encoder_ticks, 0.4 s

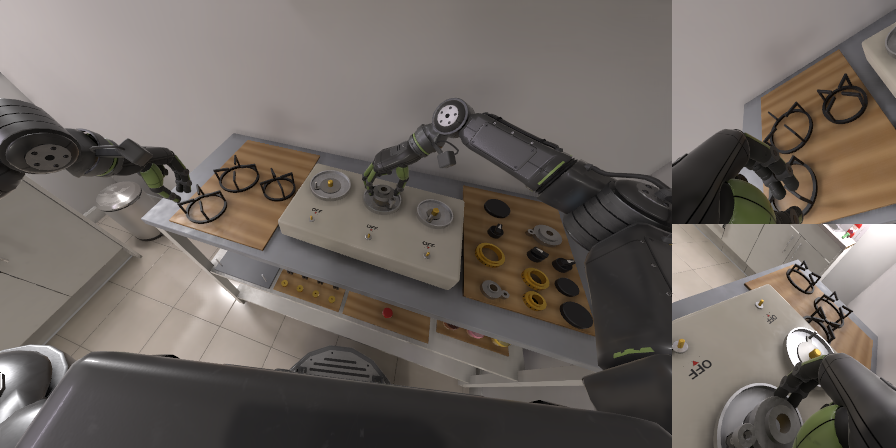R joints 81 31 -80 74 110 -68 -50, 537 -74 114, -3 1 -100, 4 100 0, 49, tips 15 14 124, 24 78 125, 6 78 125, -10 43 55, -22 42 51. L joints 71 93 -61 126 75 -67 37, 402 381 195, 0 0 -100, -100 -1 0, 13, tips 15 -33 124, 24 -61 125, 6 -61 125, -10 -40 66, -21 -39 59. Torso joints 433. Base. Camera 97 9 543, 59 6 -80, 10 -99 0
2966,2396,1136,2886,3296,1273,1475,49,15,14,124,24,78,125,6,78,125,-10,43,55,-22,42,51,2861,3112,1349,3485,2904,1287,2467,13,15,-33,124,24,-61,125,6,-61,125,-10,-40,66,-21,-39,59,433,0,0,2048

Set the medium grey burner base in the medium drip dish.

2946,2394,1135,2883,3286,1288,1464,34,16,38,119,23,65,124,6,67,122,-10,43,56,-21,41,52,2861,3112,1349,3485,2905,1288,2467,13,15,-34,124,24,-61,125,6,-61,125,-10,-40,65,-21,-39,60,433,0,0,2048
